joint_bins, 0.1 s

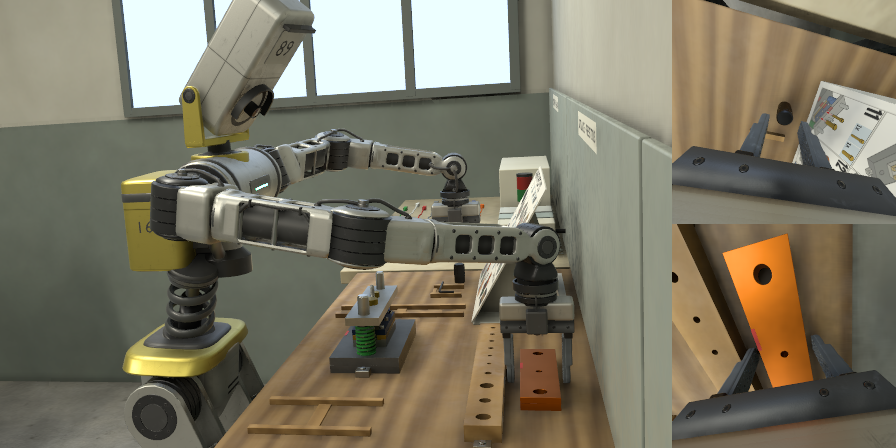R joints 81 15 -93 49 -94 81 -54, 583 -131 14, 0 -1 -100, 100 -1 0, 74. L joints 108 77 -121 74 -82 78 85, 415 551 71, 1 0 -100, 100 0 1, 41. Torso joints 414. Base. Camera 564 -1435 485, -21 96 -16, 98 21 -7

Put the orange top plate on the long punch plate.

128 128 128 129 128 128 129 79 128 128 128 128 128 128 128 94 128 128 128 128
